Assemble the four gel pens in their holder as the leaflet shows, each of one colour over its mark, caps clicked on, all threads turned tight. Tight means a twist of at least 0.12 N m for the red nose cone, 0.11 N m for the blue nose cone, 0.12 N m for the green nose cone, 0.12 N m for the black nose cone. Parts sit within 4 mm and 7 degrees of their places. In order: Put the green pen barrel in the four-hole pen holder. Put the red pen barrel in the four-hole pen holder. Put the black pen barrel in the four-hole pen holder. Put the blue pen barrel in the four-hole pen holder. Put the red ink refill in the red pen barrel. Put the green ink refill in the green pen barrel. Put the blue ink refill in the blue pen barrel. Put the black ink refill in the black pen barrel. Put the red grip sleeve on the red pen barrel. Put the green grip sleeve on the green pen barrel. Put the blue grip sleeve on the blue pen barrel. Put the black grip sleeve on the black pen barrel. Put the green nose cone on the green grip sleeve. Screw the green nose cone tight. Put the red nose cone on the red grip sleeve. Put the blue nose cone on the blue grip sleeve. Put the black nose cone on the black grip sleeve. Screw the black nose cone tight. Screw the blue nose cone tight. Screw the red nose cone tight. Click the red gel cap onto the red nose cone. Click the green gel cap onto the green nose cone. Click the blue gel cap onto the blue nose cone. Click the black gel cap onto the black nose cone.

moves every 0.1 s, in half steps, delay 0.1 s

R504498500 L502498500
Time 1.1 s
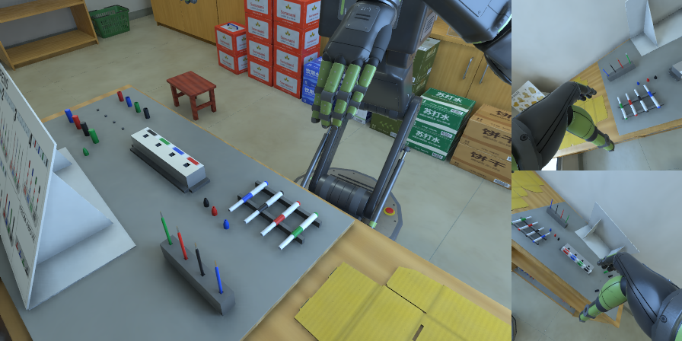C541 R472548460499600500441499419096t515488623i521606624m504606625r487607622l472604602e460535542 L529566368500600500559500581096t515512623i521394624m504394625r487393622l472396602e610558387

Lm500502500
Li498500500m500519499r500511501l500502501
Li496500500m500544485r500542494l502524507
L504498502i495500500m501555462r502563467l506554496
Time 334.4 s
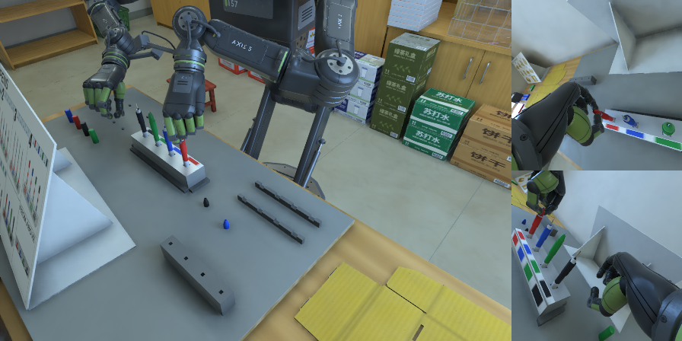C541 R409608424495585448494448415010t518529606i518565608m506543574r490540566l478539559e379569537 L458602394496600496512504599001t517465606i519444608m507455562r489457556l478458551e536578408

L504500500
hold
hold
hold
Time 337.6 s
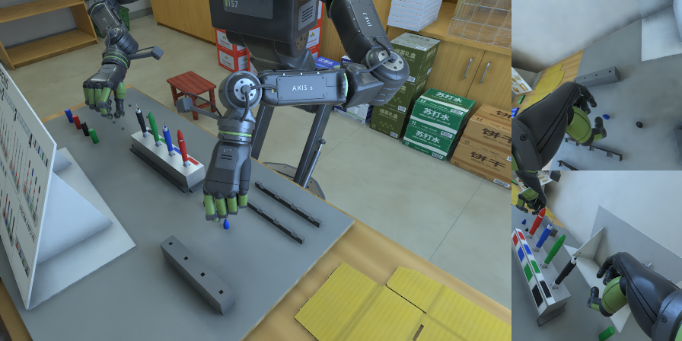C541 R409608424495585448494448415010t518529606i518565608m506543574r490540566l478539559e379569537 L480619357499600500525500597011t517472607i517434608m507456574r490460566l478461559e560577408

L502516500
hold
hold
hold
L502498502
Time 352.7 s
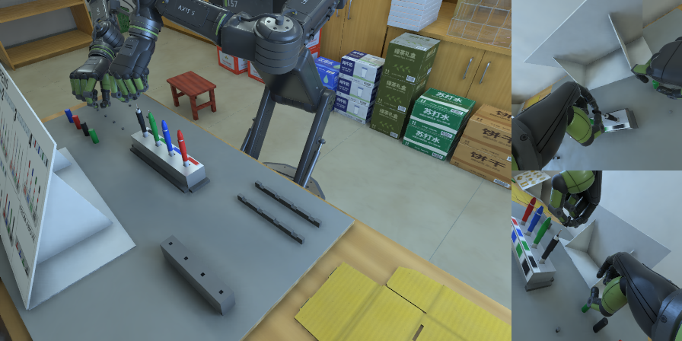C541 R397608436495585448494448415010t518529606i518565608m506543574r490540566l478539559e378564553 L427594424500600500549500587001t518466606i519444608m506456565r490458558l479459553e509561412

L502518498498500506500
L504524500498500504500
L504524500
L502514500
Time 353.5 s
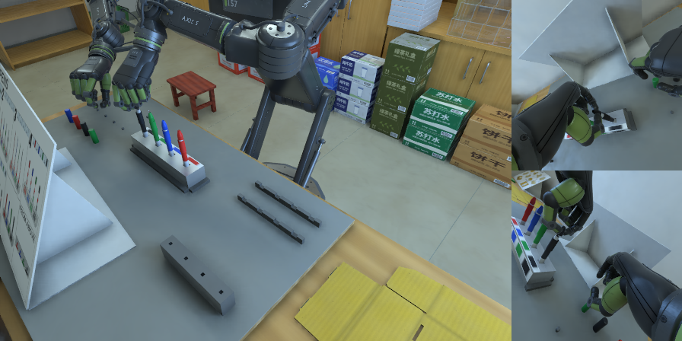C541 R396608436495585448494448415010t518529606i518565608m506543574r490540566l478539559e378564553 L427600423497600498549503587001t518466606i519444608m506455566r490458559l479459553e510564412

hold
L504500500
L504504500498500500500
L504508500
L504508500
L504508500
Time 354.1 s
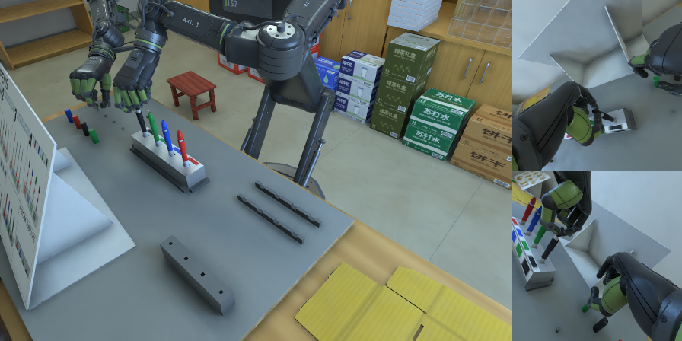C541 R397608436495585448494448415010t518529606i518565608m506543574r490540566l478539559e378564553 L427601423497600497549504587001t518466606i519444608m506455566r490458559l479459553e510564412

hold
hold
hold
hold
hold
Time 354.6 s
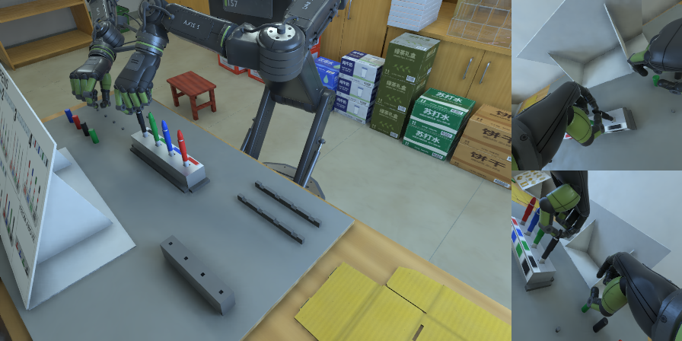C541 R397608436495585448494448415010t518529606i518565608m506543574r490540566l478539559e378564553 L427602423497600497549504587001t518466606i519444608m506455566r490458559l479459553e511565412

hold
L504500500
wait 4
Lt500499499i500502499
Lt500500501i500501500
Lt500502500i500498500
Lt500505502i500496500
Lt500506500i499493499m500500502r500500502l500500502
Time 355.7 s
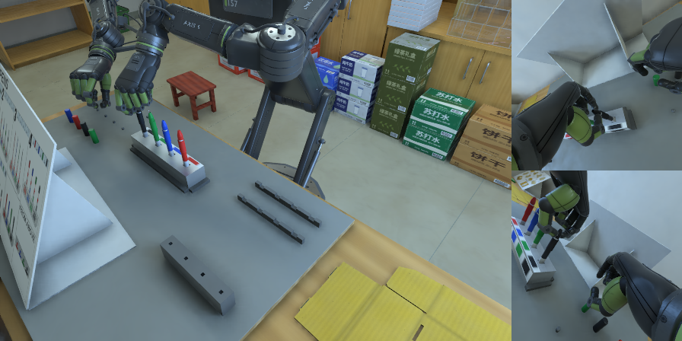C541 R397608436495585448494448415010t518529606i518565608m506543574r490540566l478539559e378564552 L428602423497600497549504587003t518467606i519442608m506455566r490458559l479459553e511565412

Lt500504500i499494500m500501505r500500503
Lt500500499i499497500m500500506r500500503
Lm500501505l500500502
Lm500500503r500500502
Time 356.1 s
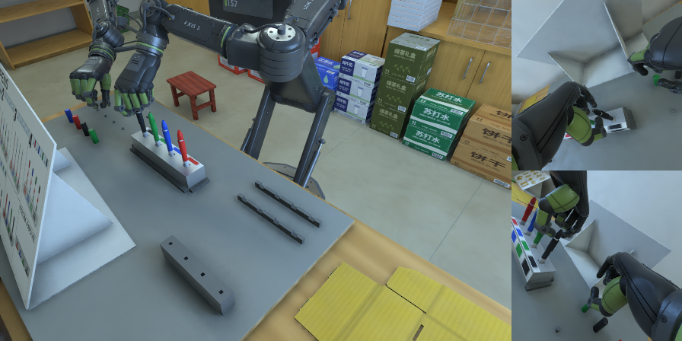C541 R397608436495585448494448415010t518529606i518565608m506543574r490540566l478539559e378564552 L428602423497600497549504587010t518471606i518436608m506456571r490458562l478459555e511565412

Lm500500502r500500502l500500502
R510490497t500502499i500498499 L502484500r500500502
R527476492500498502500t500505499i501495498m500501498r500500498l501501499 L502460500m500500501r500500502l500500502
R541462485506490502500t500502500i500498499m500501500r500500499l501501500 L504450502500508504500t500499500r500502503l501501503
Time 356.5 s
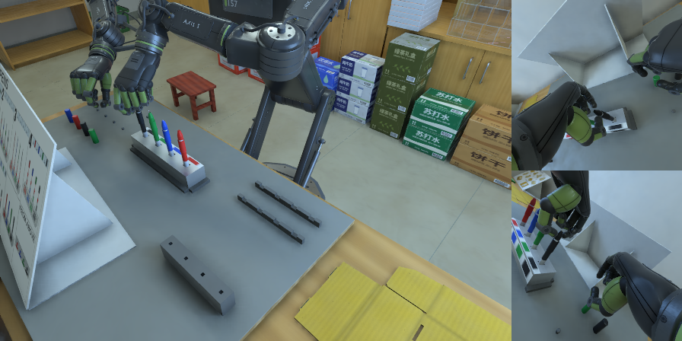C541 R398607436495585448494448415008t518530606i518564607m506543574r490540566l478539559e378564552 L427600423497600497549504587009t518470606i518436608m506456574r490458564l478460557e511565412

R546456482516478505500t500504499i501496499m500500498r500500498l500501499 L510458505500520506500
R539460483521470508500t500499500i500500501m500500501r500500501l500500501 L514480505501530508500r500501501l500501501
R527472488523468508500t500503499i500496499m500500499r500500499l500500499 L512500505501532510500
R517482493522470506500t499498501i499502501m500500502r500500502l500500501e497414460 L512514505501530512500e525512494
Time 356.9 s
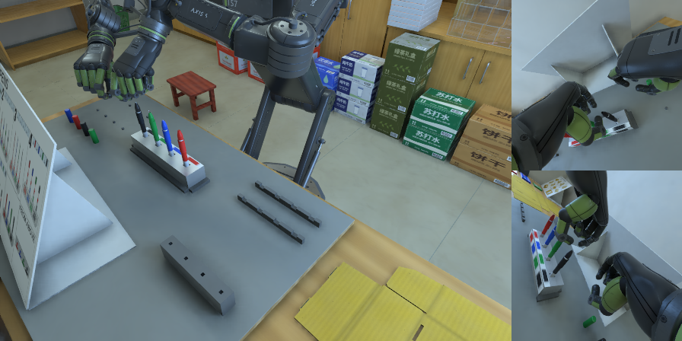C541 R406599432499590457511458410004t518533605i519561607m506543573r490540565l479539559e376555545 L429594424492600498562506578008t518470606i518436608m506457574r490460566l478461560e515562410

R512484495522470506500r500500501l500500501e501414458 L511516507501530512500l501500500e547514486
R510482495521470508500e505432458 L513516507501522514500
R515482493519468508500e507460456 L514514505503508518500
R519486493519466508500e505492460 L512516505504500520500
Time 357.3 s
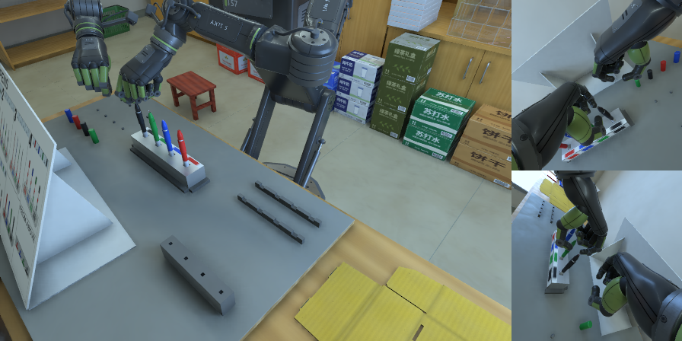C541 R408596431502596472533473409006t517532606i518562608m506543574r490540566l478539560e376538536 L430598425483599501574512566008t518469606i518436608m506457574r490460566l479461560e525565407

R521486492520464506500e503514458 L512518505504496520500
R523486490519454508500e504522448 L513524507506478527500
R525488488521442510500e511516431 L517532507511456537500i500499503
R529490488517432509500e518512421 L517526509514444547500i500500501
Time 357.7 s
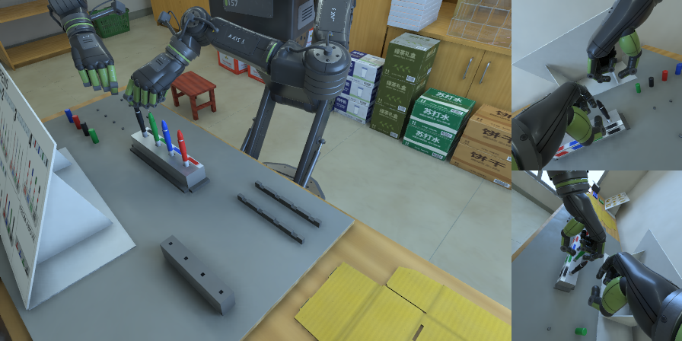C541 R412594430502599487560489421006t517532606i518562608m506543574r490540566l478539560e377539527 L432601426465593501563523574008t518469606i518436607m506457574r490460566l479461560e532573407

R533492491511428507500e522516421 L519524512514442547500
R531492490508426505500e528516420 L517520513512440547500
R529496490506426504500e537510413 L515524515512440547500
R527500490504426504500e543508415 L513528515512440547500
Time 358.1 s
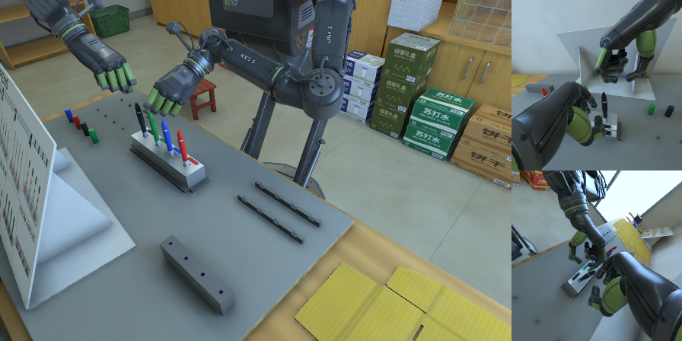C541 R418593427501600497592498461006t517532606i518562608m506543574r490540566l478539560e382542510 L434606428436576489517528594008t518469606i518436608m506457574r490460566l479461560e534591416

R527496490502426504500e549504416 L511524513512440547500
R527498492500426502500e553506418 L511524513512442547500
R527500492500426502500e558506422 L511526515512442547500e479576611
R527500492500430502500e562498429 L505522510511446543500e482574627
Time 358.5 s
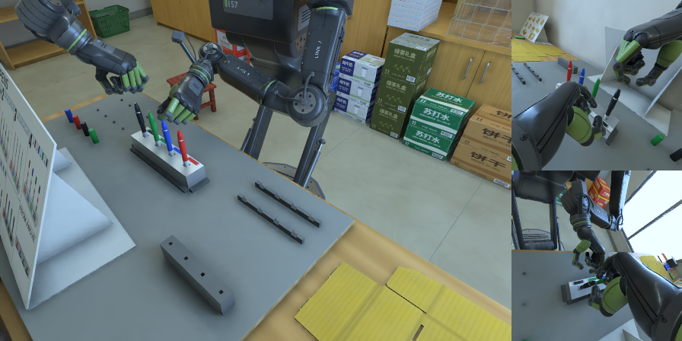C541 R423594425501600499599500515006t517532606i518562608m506543574r490540566l478539560e391543493 L435611430423553464468516593008t518469606i518436608m506457574r490460566l479461560e529607431

R525500494500438502500e559494438 L500520506509454535500e479554617
R514510497500458502500e541502459 L488512495504470522500e476524572
R506522498500480500500e522510480 L479504486501486510500
R502520500500494500500e509510489 L483500487500496504500
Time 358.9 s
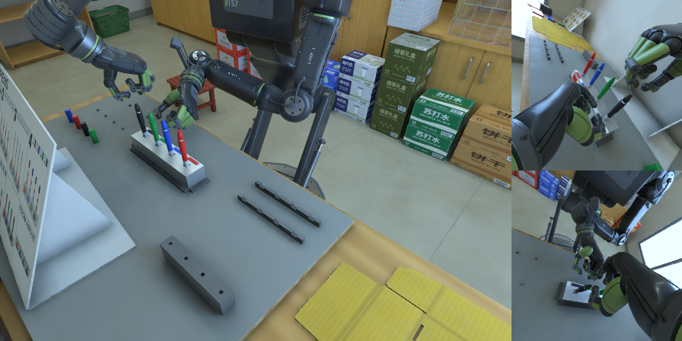C541 R427595424500600499586500551006t517532606i518562608m506543574r490540566l478539560e402543481 L434614429426539446441501581008t518469606i518436608m506457574r490460566l479461560e524618454

L492498493
hold
hold
hold
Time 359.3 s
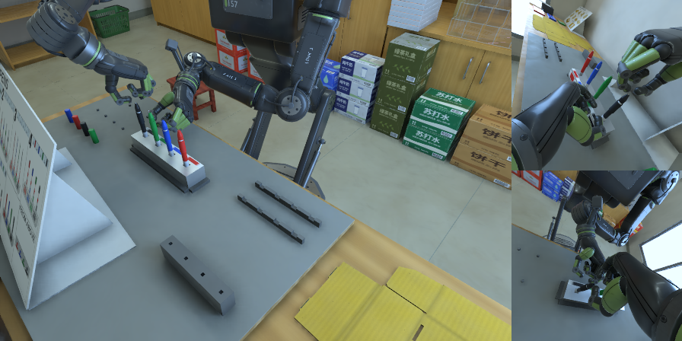C541 R427597424501600499585500553006t517532606i518562608m506543574r490540566l478539560e403544481 L432614427426538445441500580008t518469606i518436608m506457574r490460566l479461560e522618454

R502498500
R502504500 L498498498
R502518500 L489498493e487492491
R502528500 L481498488e479486484
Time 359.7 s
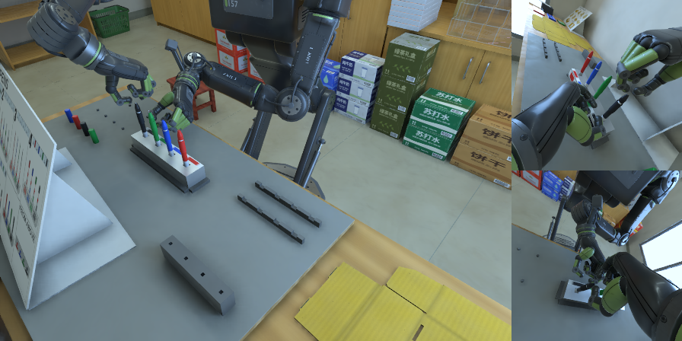C541 R427598424500600499585500552006t517532606i518562608m506543574r490540566l478539560e403544481 L432614427426538445441500580008t518469606i518436608m506457574r490460566l479461560e522618454

R500528502502500500500 L477498486e477482482
R500520502t500505500i500495500 L479498486e479484482
R502510502 L483498489e483484483
Ri500495500 L491498491e487488485
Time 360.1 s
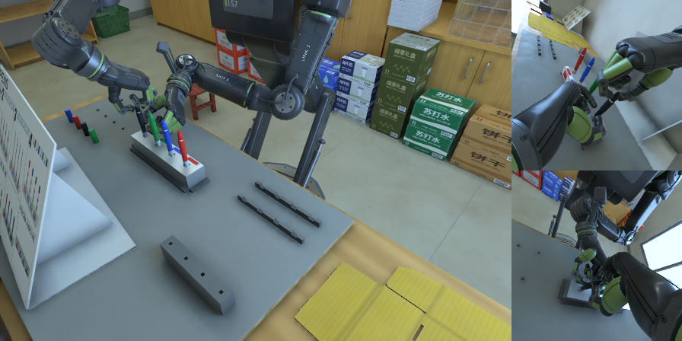C541 R427603424501600500585500552005t517532606i518561608m506543574r490540566l478539560e404547480 L427614424426538445441500580008t518469606i518436608m506457574r490460566l479461560e518614450

Rt500498500i500499500 L496496496
Rt501501498i501496497m500500498r500500499l501500499
Rt501506497i501493496m500500497r500500497l501500497
R502498500t501508496i501492496m500500497
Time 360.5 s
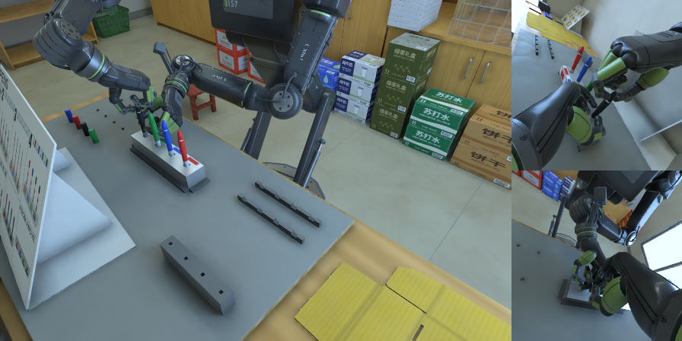C541 R427604424500600500585500552001t518534606i519558607m506543573r490540565l479539559e404547480 L425614423426538445441500581008t518469606i518436608m506457574r490460566l479461560e516613448

Rm500500497r500500497l501500497
Rt501509496i502492496m500500497r500500497
Rm500500497l500500498
Rm500500497r500500497l500500498
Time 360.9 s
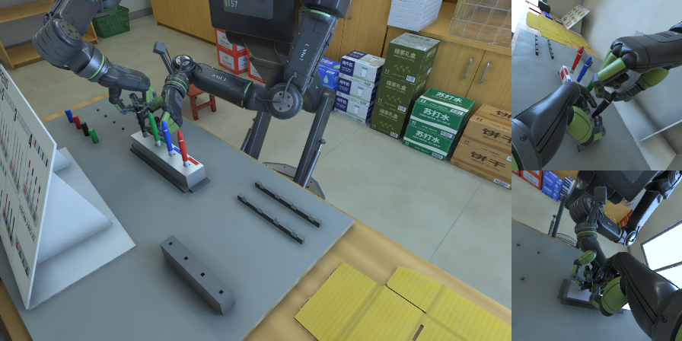C541 R427604424500600500585500552000t518535606i519557607m506543569r490540561l479539556e404547480 L425614423426538445441500581008t518469606i518436608m506457574r490460566l479461560e516613448

Rm500500497l500500498
Rm500500497r500501497l500501498
Ri501491495m500500497l500501498
Rt501511494i501489494m500501498
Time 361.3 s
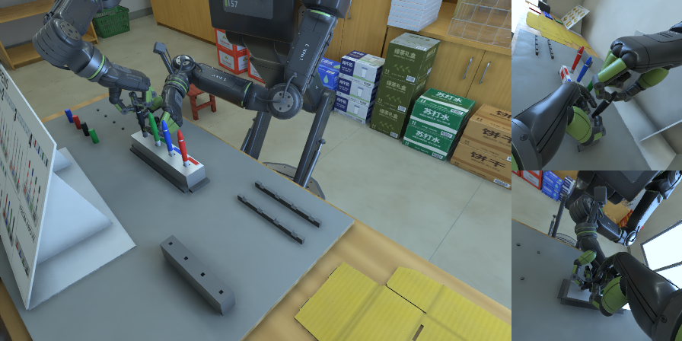C541 R427604424501600500585500552000t518536606i520557607m506543565r490540558l479540553e404547480 L425614423426538445441500581008t518469606i518436608m506457574r490460566l479461560e516613448

Ri501488494m500501498r499501499l500501499 L502496502t500497500i500504500e497492490
Rm500501499l500501499 Lt500495500i501505500e495492488
Rt502512494m500501499r500501499 Li501505500
Li501505500
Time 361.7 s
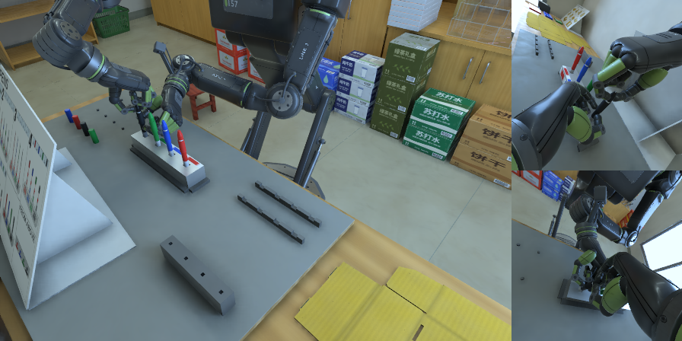C541 R427604424501600500585500552000t517535606i519557608m506545563r490541557l478541551e404547480 L425614423426538445441500581003t518466606i518440608m506457574r490460566l479461560e516612447

Lt500503500i500505500
Rr500501499 Li500501500
Lt500498498i500503497m500500499r500500499l500500499
Lt501492496i502508494m500500497r500500497l500500497
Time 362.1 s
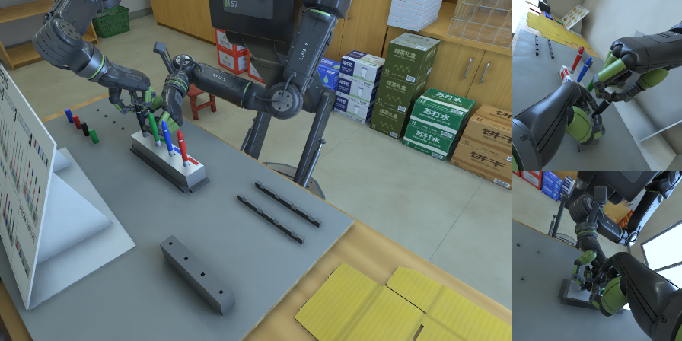C541 R427604424500600500585500552001t518535606i519557608m506545563r490542556l478541551e404547480 L426614423426538445441500580003t518468606i519443609m506457574r490460566l479461560e516612447

Lt501488495i502511493
Lm500500497r500500497l501500497
Lt501489495i502512493m500500497r500500497
L502498502m500500497r500500497l501499498
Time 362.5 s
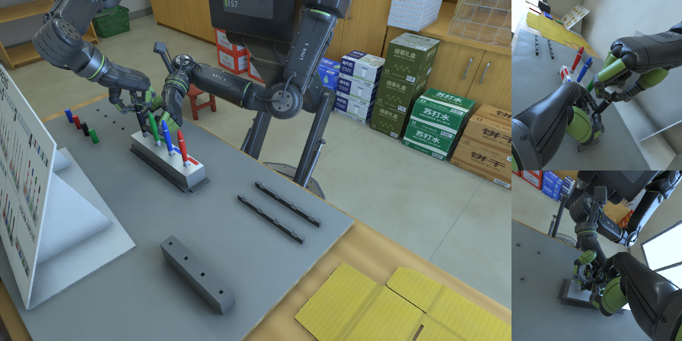C541 R427604424500600500585500552001t518535606i519557608m506545563r490542556l478541551e404547480 L426614423426538445441500581000t518465606i518443608m506456570r490460563l479461556e516612447

Lm500500497r500500497l500500498
Li498512493m500500497r500500497l500500498
hold
R502498498502500500500 Lm500500497r500499498l500499498
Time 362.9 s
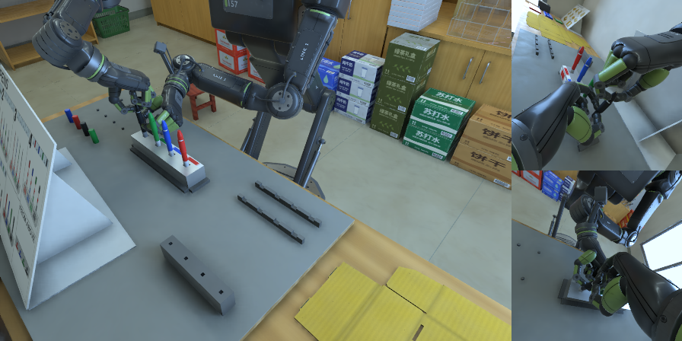C541 R427604424501600500585500552001t518535606i519557608m506545563r490542556l478541551e404547480 L426614423425538445441500581000t518464606i523444608m506456567r491460560l479460554e516612447

R500498498504500498500 L500500500t502491495i501512492e495492492
R498498496506500496500 L500500498t503489494m500499498r499499498l500499498e495490490
R496498494506500494500 Lt502491495m500499498
Lt501490495r499499499l500499499
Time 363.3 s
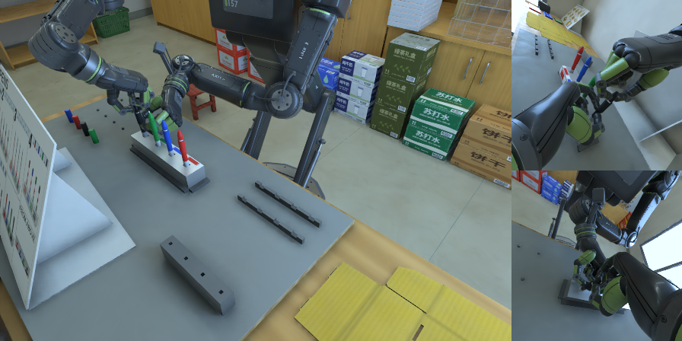C541 R426604423503600503585496552001t518535606i519557608m506545563r490542556l478541551e406548478 L425614423426538445441500580000t519465606i524444608m506456564r490459557l479459552e516611446

L500496500500500500500t501489494i497512492r500498499
L500496502
hold
hold
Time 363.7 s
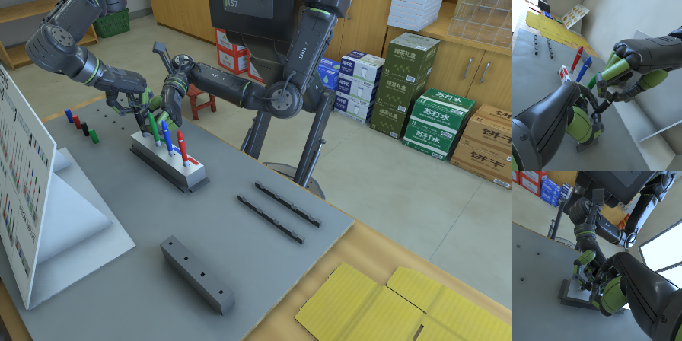C541 R426604423504600504585494552001t518536606i519557608m506545563r490542556l478541551e408549477 L425614423426538445441500581000t518464606i520444609m506455562r490458556l478458551e516611445

R500498500502540502500
R498500500504580504500t501511494i502489493r499501500
R496500504504596504500e418496578 Le500500498
R496498504502596504500t501510495i502490494
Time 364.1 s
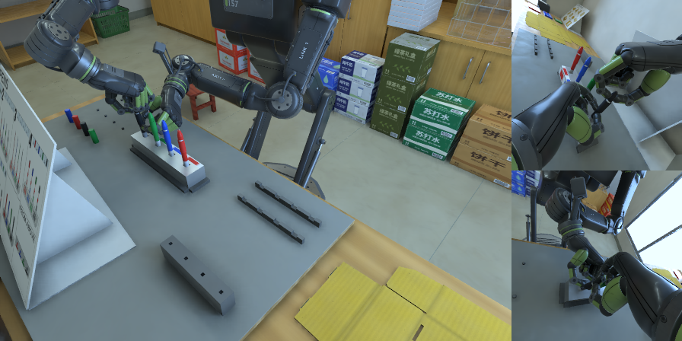C541 R426604422503600505598496519001t518536606i518557608m506545563r490543556l478541551e401549483 L425613422425538445441500581000t518465606i520444609m506455562r490457556l478458551e515611445

R496498502502598502500t501509495e433482585
R498498500502598502500
R498500502502598504500t501509496e461460567
R498500502502594504500i502491495
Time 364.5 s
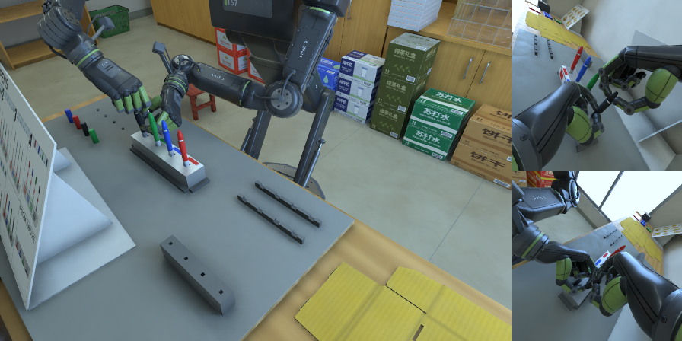C541 R425604422503600504587499450001t518535606i518557608m506545563r490543556l478541551e387545499 L425613423425538445441500581000t518464606i520444609m506455562r490457556l478458551e516610445

R498498504500580502500
R500498502500568502500e503436516
R500498502502562502500e520412500 Lt503490495i501512492
R500498502502558502500
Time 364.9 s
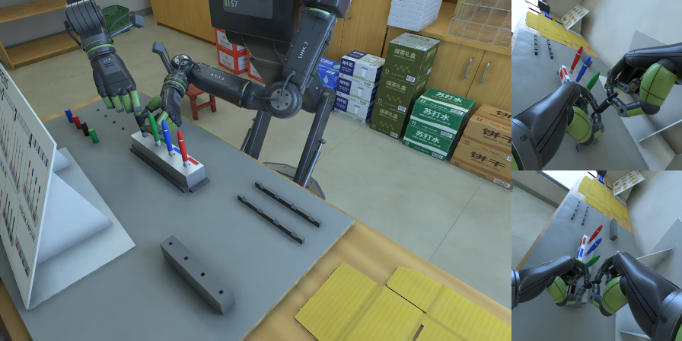C541 R424603423504600502551500414001t518535606i519557608m506545563r490543556l478541551e384533508 L425614423426538445441500581000t518464606i520444609m506455562r490457556l478458551e515611445

R500498502502554502500e531430484 Lt502492496i500510493
R502500502502552502500e517470489 Lt501492496
R502500502502554502500e500508494 Lt501490495i497510492
R504500502502568502500e489542491 Lt502490495
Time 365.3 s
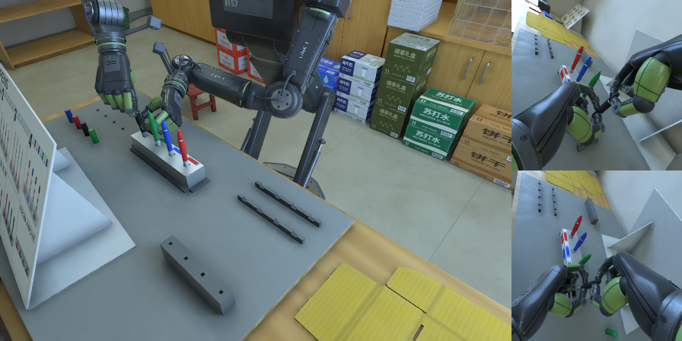C541 R425603423504600502509502400001t517535606i519557608m506545563r490543556l478541551e389518506 L425614423426538445441500581000t519465606i523445608m506455562r490457556l478458551e515611445

R502500502502582504500 Lt502491496i499510494
R502500502504592504500 Lt502496498i500506497m500499499r500499499
R504498502504594504500t501508497i501492496 Lt502495498i500507496m500499500
R504498502502566504500t500503499i500497499
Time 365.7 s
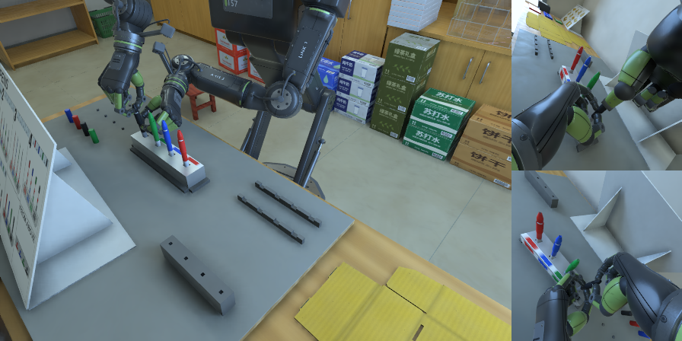C541 R425603424504600502451503413001t517535606i519557608m506545563r490543556l478541551e390523501 L425614423426538445441500580001t519465606i520444609m506455562r490457556l478458551e515611445

R502498500502528502500t500499500i500501500 Lt502494497
Rt500497500i500503500 Lt502492496i501508494
R500500502t501496501i500504500 Lt502491495i502510493
Rt501497500 Lt502490495i502511493
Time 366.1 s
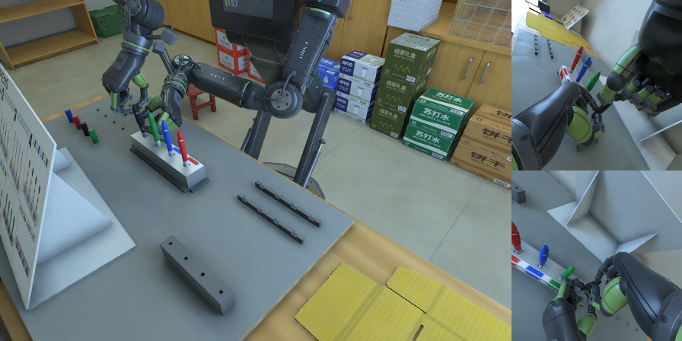C541 R425603424503600502434503425004t517533606i519559608m506545563r490543556l478541551e394524495 L425614423426538445441500581001t519465606i518444609m506454562r490457555l478458551e515611445

Lt502489494i503512492
hold
R504498502500498500500
R504498500500464500500
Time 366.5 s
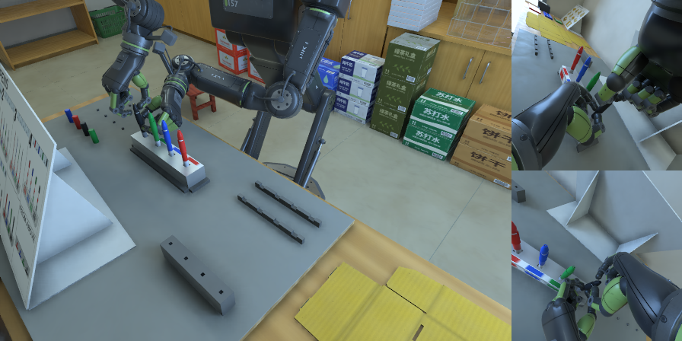C541 R425603423503600502434504425008t518530606i519561608m506545563r490543556l478541551e394524495 L425614423426538445441500581001t519465606i518444608m506454562r490457555l478458551e515611445

R502498496500422498500t500501500i500502500m500499503r500499502l500499501e466506547
R500498498500408496500m500499506r500498504l501497503
R500496500498416496500i499501500r501497504l501498505e479494540
R502496500496424496500m500499505r501498503
